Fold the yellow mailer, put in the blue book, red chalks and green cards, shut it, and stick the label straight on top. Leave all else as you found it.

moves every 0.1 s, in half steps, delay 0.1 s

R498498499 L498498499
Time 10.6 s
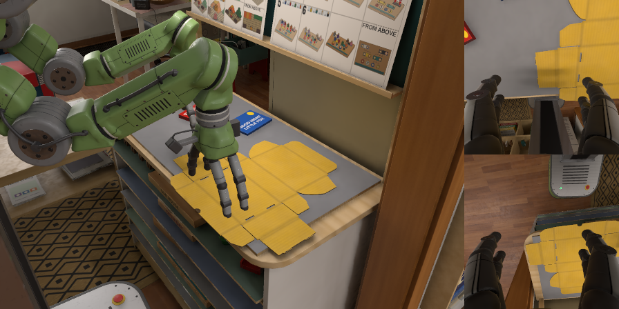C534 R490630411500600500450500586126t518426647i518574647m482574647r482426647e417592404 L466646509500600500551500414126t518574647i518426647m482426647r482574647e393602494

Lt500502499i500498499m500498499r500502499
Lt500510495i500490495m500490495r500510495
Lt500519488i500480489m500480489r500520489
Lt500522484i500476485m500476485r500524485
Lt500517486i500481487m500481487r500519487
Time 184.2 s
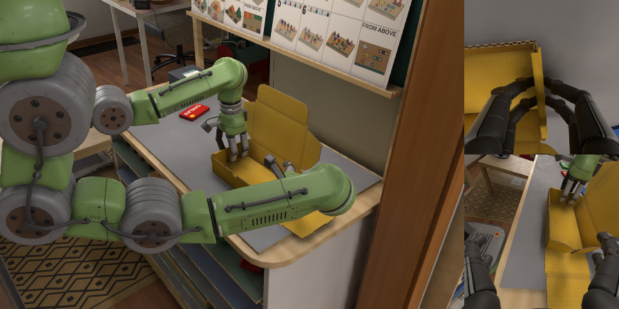C534 R518657431459558570579485560126t518409635i518591636m482591635r482409636e469615376 L497671497501600500448500585004t518508644i518488646m482492645r482512644e425617469

R545542511504516530500
R535542537511508520500
R525538551517504513500
R514532558518502509500
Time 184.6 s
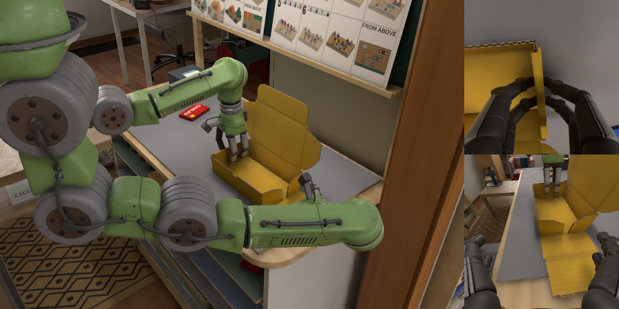C534 R526665434454545576586501552126t518409635i518591636m482591635r482409635e483616378 L497671497501600500447500585004t518508644i518488646m482492645r482512644e425617469

R504526559515502506500
R488518555512500503500e505522518
R476512553510500503500
R470506552510502503500
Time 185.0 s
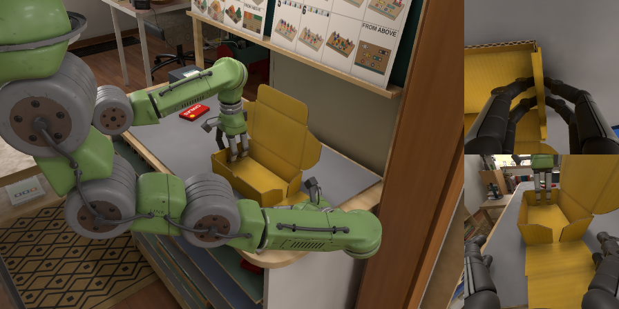C534 R526670445451534580585501552126t518409635i518591636m482591635r482409635e486620382 L497671497501600500448500585004t518508644i518488646m482492645r482512644e425618469

R472502548510502503500
R476504539507500504500
R483504530
R488502519502500501500i500497502
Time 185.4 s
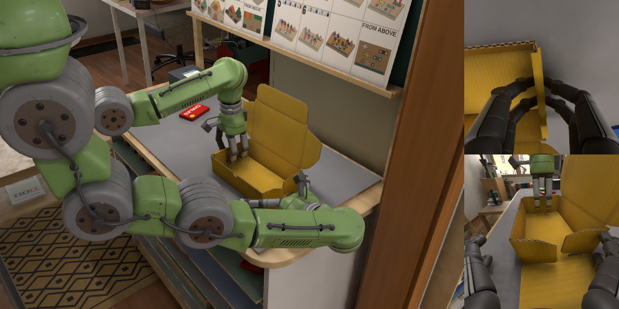C534 R521670454451528583586500551126t518409635i518595633m482591635r482409635e483622384 L496671498500600500447500585004t518508644i518488646m482492645r482513644e425618469

Ri500495503
Ri500493504 Lt500491496m500510496
Ri500492504
R495502503t500496497i500496502m500504497r500495497
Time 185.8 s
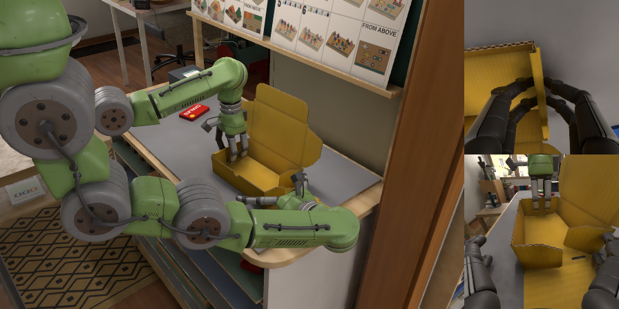C534 R521670455453527584587500549126t518409635i518595633m482591635r482409635e482623384 L496671498500600501447500585004t519508644i518488646m482493645r482513644e425618469

R498502499t500493494i500501500m500508495r500492495
R501502496m500507496r500493496
R511498491i500502499
R519498485
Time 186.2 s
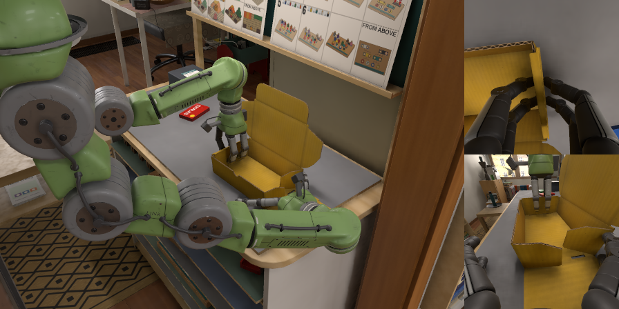C534 R522670454452527583586500550126t518402629i518597633m482599631r482402631e484622384 L496671498501600500447500585004t519508644i518488646m482492645r482513644e425618469

R522498481i500502499
R520496483i500502499
R515496485
R512498489
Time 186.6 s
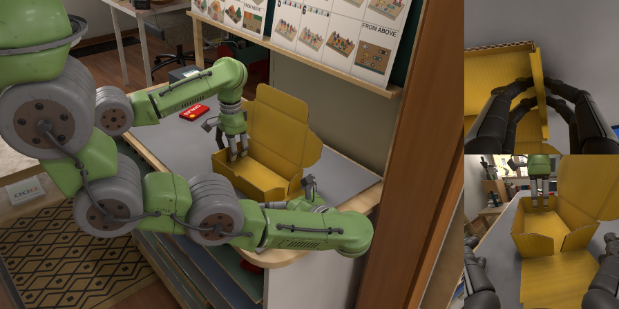C534 R526670450451527583586500551126t518402629i518599631m482599631r482401631e489620383 L496671498500600501447500585004t519508644i518488646m482492645r482513644e425618469

R506500495
hold
hold
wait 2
R505500506500494500500
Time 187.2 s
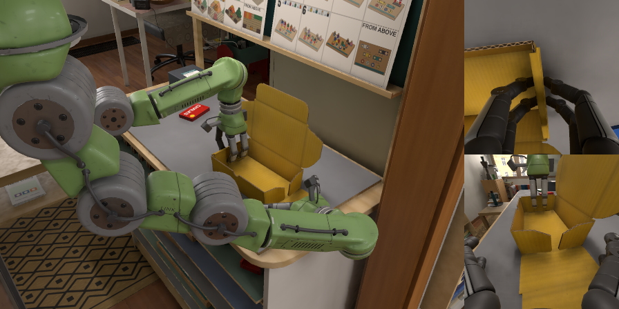C534 R527670449451528583586500551126t518402629i518599631m482599631r482401631e490619383 L496671498500600501447500585004t519508644i518488646m482492645r482513644e425618469

R510500509500490500500
R515498513498488499500
R515500513498488499500
R517500513501486498500
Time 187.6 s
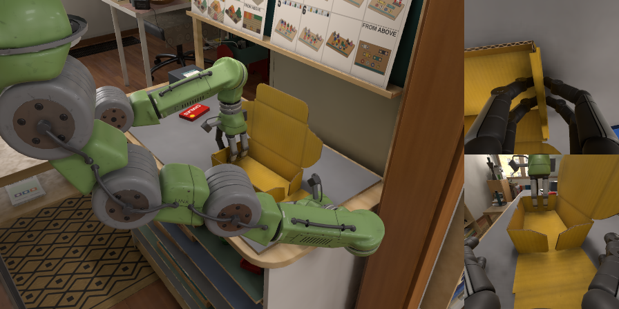C534 R530670451445528579582500557126t518402629i518599631m482599631r482401631e500614387 L496671498500600501447500585004t519508644i518488646m482492645r482513644e425618469

R509500513501488498500
R496496520498490499500
R485500525e497504518
R483500529498498499500e485516515
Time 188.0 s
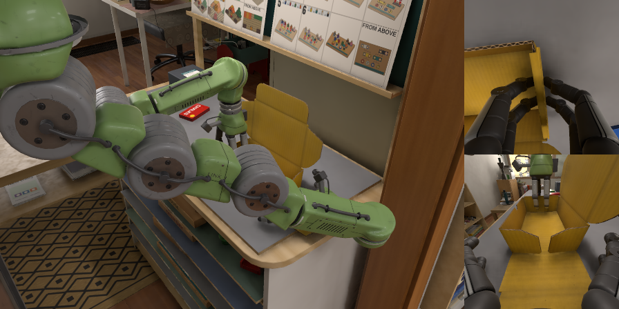C534 R530670454439527574577500564126t518402629i518599631m482599631r482401631e506610391 L496671498500600501447500585004t519508644i518488646m482493645r482513644e425617469

R482502526e478526510
R486500521e479526507
R490500514
R493500508
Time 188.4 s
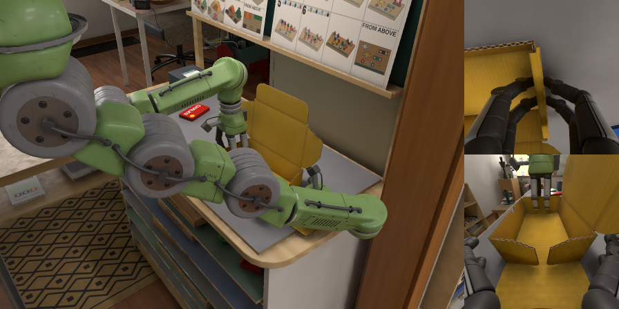C534 R528670459439528574577500564126t518402629i518599631m482599631r482401631e502614393 L496671498500600501447500585004t519508644i518488646m482493645r482513644e425617469

hold
hold
hold
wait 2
R496496499
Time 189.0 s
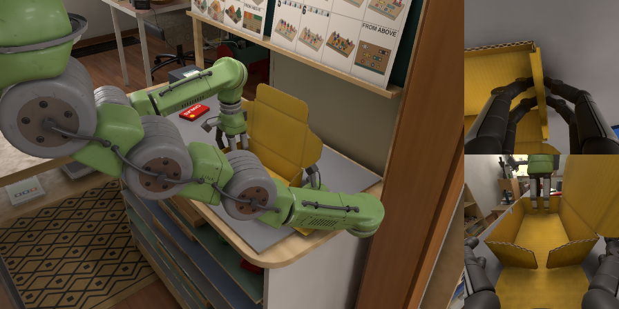C534 R527671460439528574577500564126t518402629i518599631m482599631r482401631e502615393 L496671498500600501447500585004t519508644i518488646m482493645r482513644e425617469

Lt500491495m500509496r500485494
hold
hold
Rt500501502m500499501r500501501
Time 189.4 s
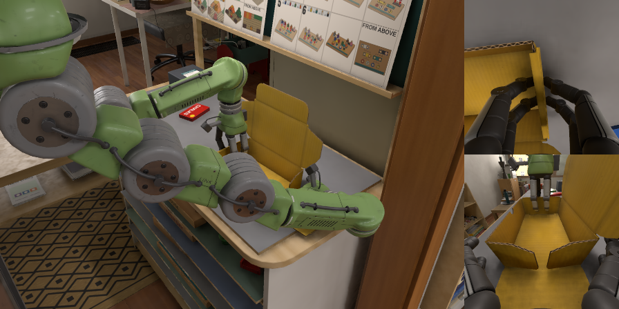C534 R527670460439528574577500564126t518402629i518599631m482599631r482401631e501616392 L496671498500600501447500585004t519508644i518488646m482492645r482513644e425617469

Rt500507506i500494503m500492504r500508504 Lt499488494i501521491m501513494r500481492
R496500501t500512510i500488507m500487508r500513508 Li501522491
Rt500513510i500489507m500488508r500512508 Lm501514494r501480492
Rt500512508i500489507m500489508r500511508 Lr501480491
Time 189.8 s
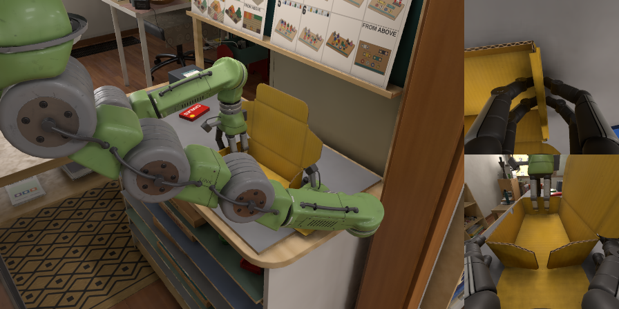C534 R527670460439528574577500564126t518413639i518589637m482588638r482412638e501616392 L496671498500600501447500585004t518508644i518488646m482493645r482513644e425617469

Rt500512507i500488508m500488508r500512508 Li501522490
Rt500510506i500494504m500487507r500513507
Rt500499499i500496502m500496502r500504502 L496516499
R496500501t500499498i500492503m500495501r500505501
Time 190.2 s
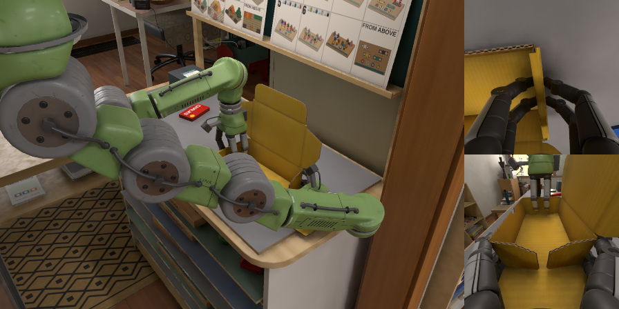C534 R527670459439528574577500564126t518421644i518584641m482577645r482425646e501616392 L497671498500600501447500585004t518508644i518488646m482493645r482513644e425617469

Rt500500499 L494518498
Rt500506503i500489505m500491503r500508503
Rt500507503i500489505m500491504r500508503 L494520498
Rt500507503i500488505m500490504r500510504
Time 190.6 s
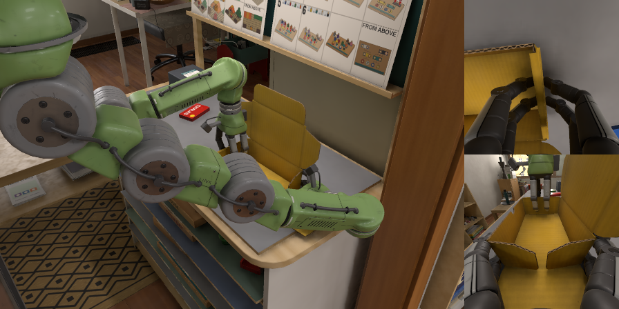C534 R527670459439528574577500564126t518423644i518578643m482574646r482427646e501616392 L496671498501600501447500585004t518508644i518488646m482493645r482512644e425617469

Ri500490504m500488504r500511504 L496522499t500490496i500523490m500517491r500482493
Rt500504502i500491504m500486504r500513504 L496524499
Rt500505502i500491504m500485505r500514504
Rt500505502i500489504r500516504 L494524500
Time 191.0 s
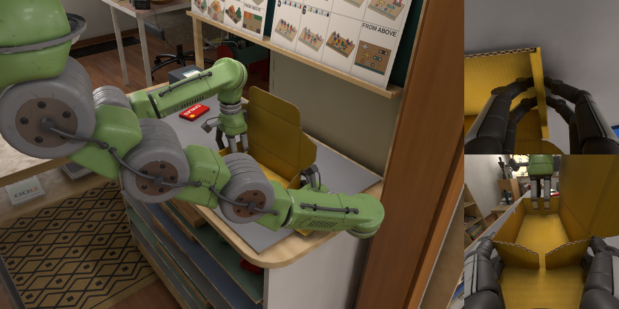C534 R527670459439527574577500563126t518427646i518575645m482573646r482429647e501615392 L497671498501600501447500585004t519508644i518488645m482493645r482513644e425617469

Rt500505502i500487504m500483505r500517504
Rt500503501i500489503m500484504r500514504
Rt500502501i500492503m500486504r500512504
Rt500501500i500495502m500489503r500510503
Rt500499500i500498501m500491503r500508503
Ri500499501m500492503r500507503
Rt500498500i500499501m500493503r500506502 L494512498
Rm500490503r500509502 L494504500
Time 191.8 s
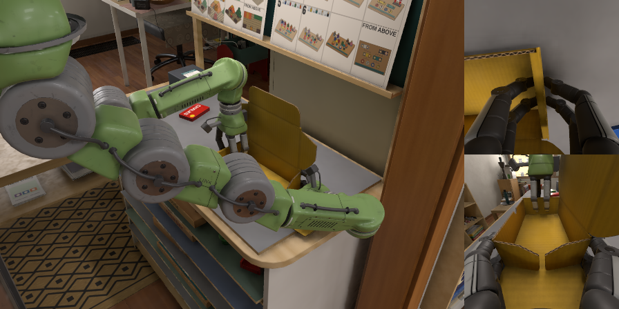C534 R527670459439528574577500563126t518425646i518575645m482573646r482428647e501616392 L497671498501600501447500585004t519508644i518488646m482493645r482513644e425617469

R491502502500502500500t500503501i500493503m500486504r500513504 L494502500500504500500
R485500496500506500500t500509503i500488504m500482505r500520505 L494502498500508500500
R474500488500510500500t500510503m500481505r500522506 L494504498500512500500
R469500485500514500500t500507502i500490503 L492504498500516500500
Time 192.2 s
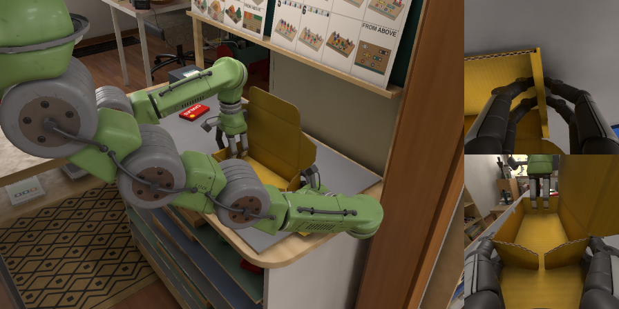C534 R526670459441528576579500561126t518426646i518573646m482571647r482428647e494623389 L496671498500600501450500586004t519508645i518488646m482493645r482513644e425617469

R468500482500516500500t500505501i500492502m500483504r500517504 L493504496500518500500
R470500483500516500500t500503501i500494502m500485504r500515504 L495504496500518500500
R474500488502512501500t500501501i500496502m500487504r500513504 L495504496500514500500
R481500493502508501500t500499500i500500501m500490503r500510503 L494504498500510500500
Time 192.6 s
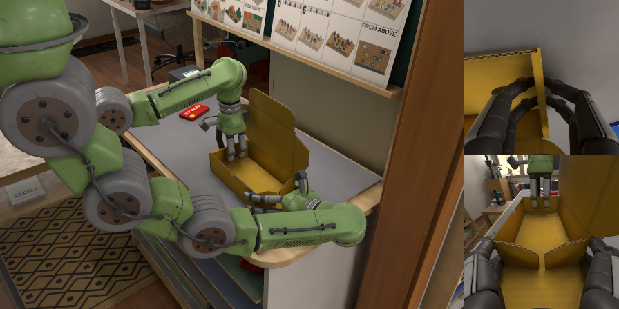C534 R521670455450528582585500552126t518427646i518573645m482572647r482428647e480632383 L496671498500600501459500591004t519508645i518488646m482493645r482513644e424618469

R488498497t500498500i500501500m500493503r500508503 L496504499
Rm500492503
Rt500502501i500497501m500488504r500513504
Rt500506502i500492503m500482505r500518505
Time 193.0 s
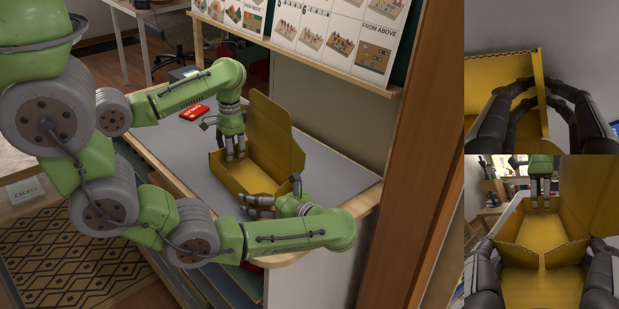C534 R520670454452528583587500550126t518425646i518575645m482572647r482428647e477633382 L496671497500600501462499592004t519508645i518489646m482493645r482513644e424618469

Rt500509502i500487504m500478505r500522505 L498498501500500500500
Rt500507502m500478505r500522505
Rm500478505r500523505 L498500499
Ri500491503r500521505
L498498499500500500500
Ri500492503
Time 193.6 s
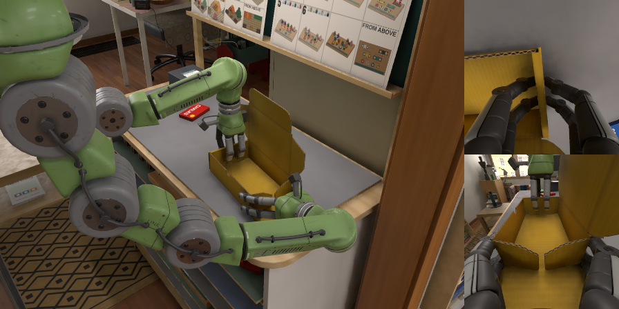C534 R520670454452527583587500550126t518427646i518572646m482571647r482429647e477633382 L496671498500600501461499592004t519509645i518489646m482493645r482513645e424618469

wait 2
Rm500480505 Lt500489494i500521490m500516492r500482492
Rt500502501i500496502m500490503r500510503 Lt500495498i500511496m500508497r500491497
Rt500499500i500500501m500500501r500500501 Lt500501500i500500501m500500499r500500501
Ri500501500m500501500r500499500 Li500499500m500499500r500501500
Rt500499500m500501500r500499500 Lt500501500i500499500m500499500r500501500
R498500501t500498500i500500501m500501500r500499500 Lt500502500i500498499m500498500r500501499
Rt500497499i500502500m500502499r500498499 Lt500503500i500497500m500497500r500503500
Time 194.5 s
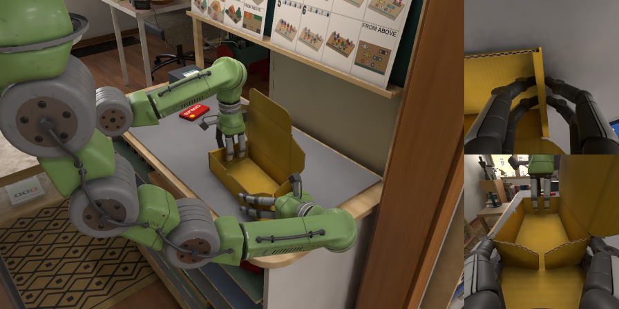C534 R520670454452527583587500550126t518425645i518576645m482575646r482425646e477633383 L496671497500600501461499592009t519511646i518487647m482491645r482515645e424618469

Rt500492496i500508496m500508495r500492495 Lt500510500i500490499m500488500r500511500
Rt500489493i500511493m500510494r500489493 Lt500510501i500491500m500488501r500511501
Rt500493495i500508494m500508495r500492495 Li500494500r500507501
Rt500498498i500503497 Lr500501501
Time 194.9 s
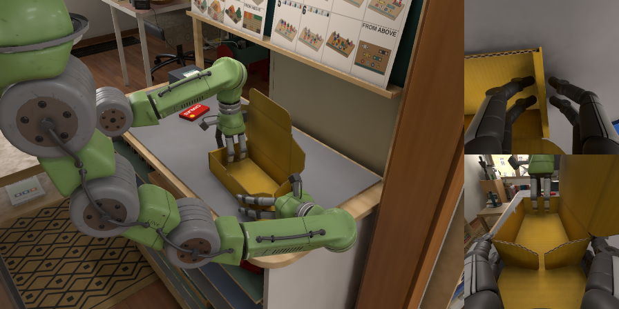C534 R520670455452528583587500550126t518415640i518585641m482582642r482417641e478633383 L496671497500600501461499592027t519521646i518478646m482480646r482525646e424618469

Ri500499500 Lr500497500
Rt500501501 Lt500501500m500499500r500497500
hold
hold
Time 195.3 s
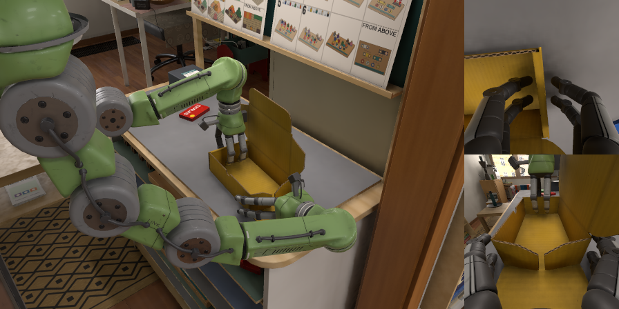C534 R520670455452528583586500550126t518415640i518585639m482585640r482415640e478633383 L496671498500600501461499592030t519523646i518478646m482478646r482523646e424618469

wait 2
L496494499
L494484498498498499500
R499498496 L495468496498492499500
R503498490498500499500 L493454496500486500500
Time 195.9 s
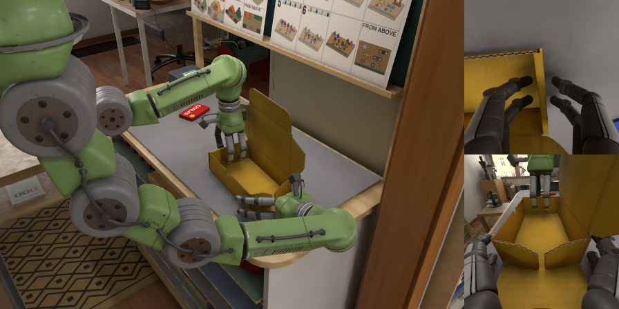C534 R520670454452528583586500550126t518415640i518585639m482585640r482415640e478633383 L495667497500600500459500591030t519523646i518478646m482478646r482523646e424616469

R507496483497500497500 L492446493500476500500
R511494476495500496500 L489446487501462498500
R512494472495500496500 L487460480501448498500
R512494472 L486480471501436498500
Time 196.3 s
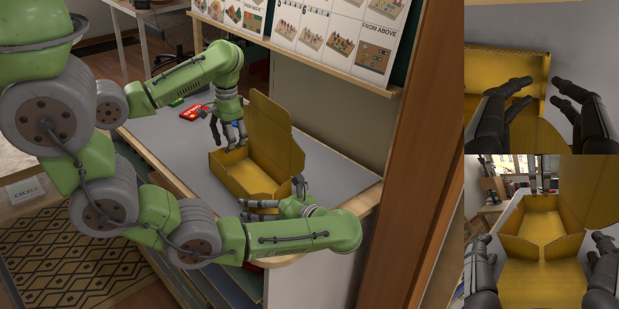C534 R522670450452531582587500550126t518415640i518585639m482585640r482415640e479632381 L494657495501600501437500577030t519523646i518478646m482478646r482523646e422612467

R512496472494500498500 L484492468499428498500
R512496472495500496500 L485494466499426498500
R512494472493500496500 L485496466499428496500
R512494472493500496500 L485498466499428496500
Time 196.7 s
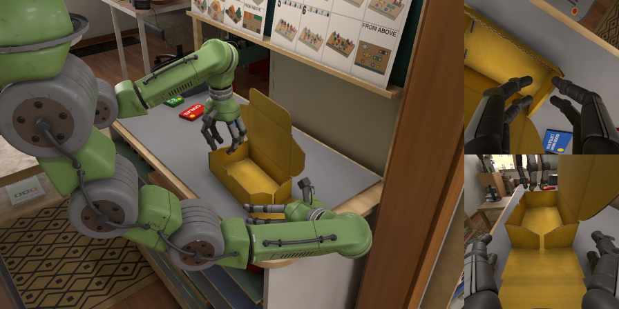C534 R525669444453535581587500550126t518415640i518585639m482585640r482415640e480631379 L491656488503600502407502536030t519523646i518478646m482478646r482523646e417610463

R512494474491500495500 L485500465497426495500
R512496474488500492500 L486502463497428497500e482500484
R514496475486500492500 L486504463497428497500
R511498476484500491500 L488504463497428495500
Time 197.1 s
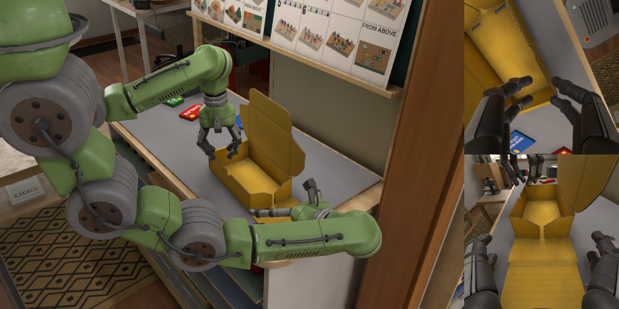C534 R529669438455543578587500550126t518415640i518585639m482585640r482415640e481630378 L489656480505600503401505484030t519523646i518478646m482478646r482523646e412609460

R509498478482500491500 L490514470497438495500
R508496479480500490500 L492532479497454497500
R509496484482500491500 L495544490499474498500
R509498484482500489500 L499548498
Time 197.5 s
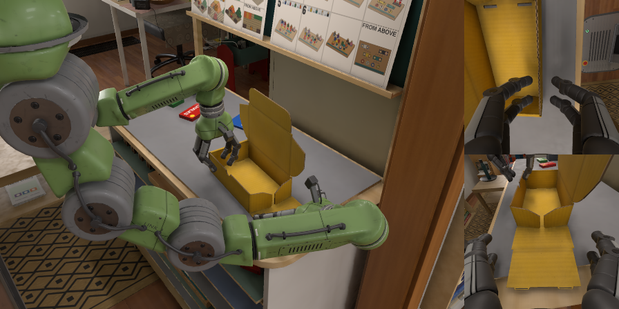C534 R531669434459556572587500550126t518415640i518585639m482585640r482415640e481629378 L488662475506600504413507451030t519523646i518478646m482478646r482523646e409611458

R506498485484500491500 L502542501
R503496488488500492500 L499532502500500500500
R500498494493498496500 L498520501
R499498498
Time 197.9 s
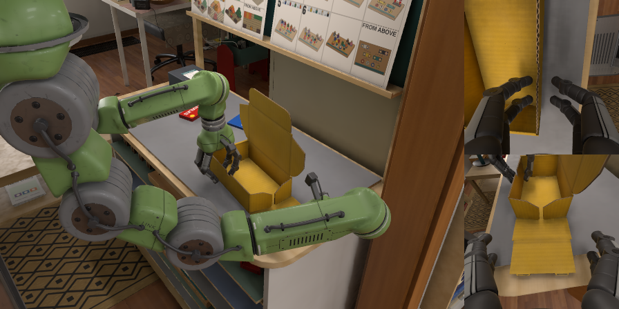C534 R533669431462564567587500550126t518415640i518585639m482585640r482415640e480629378 L488670475506600504414507450030t519523646i518478646m482478646r482523646e409613458

R498498499
hold
Rt500501501i500501500r500501501 Lr500501500
R498498501498500499500t500507504i500496503m500494504r500507504 Lt500495500i500504500m500504500r500496500
R499498504496500499500t500512507i500490507m500488507r500512507
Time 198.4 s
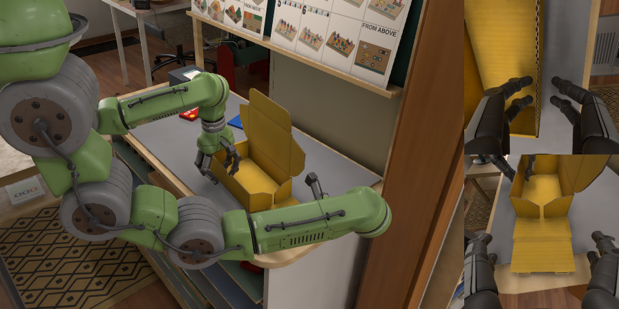C534 R533669431462565566586500550126t518417642i518585640m482584641r482417641e480628378 L488670475506600504414507450028t519522646i518478646m482478646r482523646e409614458

R500496506492500498500t500512505i500488507m500488506r500513505 Lt500495500i500504500m500504500
R500496506490500497500t500509502i500487504m500488503r500512503 Lt500495500i500504500m500504500r500496500
R500496506488500497500t500506501i500486502m500489501r500510501 L498498499t500495500i500504500m500504500r500496500
R502496509488500497500t500502500i500489500m500488500r500512500 Lt500495500i500504500m500504500
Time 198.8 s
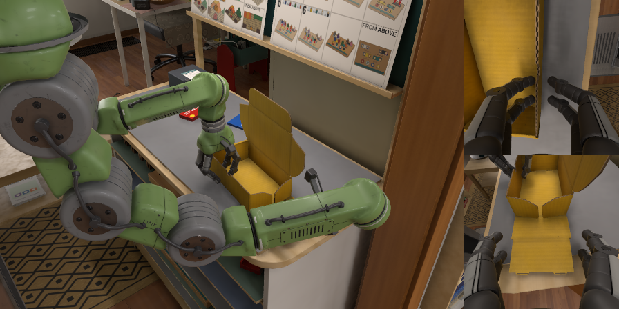C534 R533669432463569562586502550122t518431647i518568647m482568647r482433647e481628380 L488670475506600504414507450016t519515646i518483646m482483646r482517646e409614458

R502496509488500497500t500502500i500488500m500488500r500512500 Lt500495500i500504500m500504500r500496500
R502496509488500497500t500505500i500489500m500488500r500511500 Lt500495500i500504500m500504500r500496500
R502496509488500497500t500510500i500488500m500488500r500512500 Lt500495500i500504500m500504500
R502496509488500497500t500511500i500488500m500488500r500512500 Lt500495500i500505500m500504500r500496500
